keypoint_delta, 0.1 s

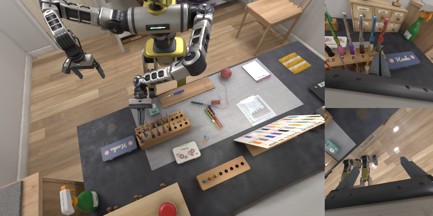R -419 581 525, 0 100 0, -100 0 6, 110. L -177 710 310, -2 42 -91, -100 0 2, 3. Base. Camera 835, -9 87 48, 99 10 0

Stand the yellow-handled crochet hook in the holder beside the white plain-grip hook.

R500500500 L500500500485500500515500500 B500500500
